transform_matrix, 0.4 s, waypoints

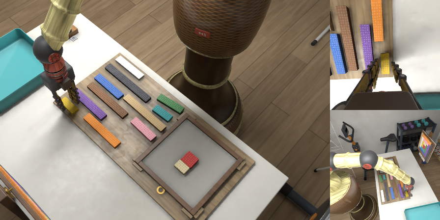R 638 -326 44, 0 0 -100, 95 -32 0, 39. Base. Camera 1104 232 1093, -48 -19 -86, -42 91 3
matrix: 0.319 0.948 0.004 0.638 0.948 -0.319 0.000 -0.326 0.001 0.004 -1.000 0.044; gripper: 0.039
base: 0.000 0.000 0.000

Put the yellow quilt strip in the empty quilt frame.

matrix: 0.319 0.948 0.005 0.637 0.948 -0.319 -0.002 -0.327 -0.001 0.005 -1.000 0.038
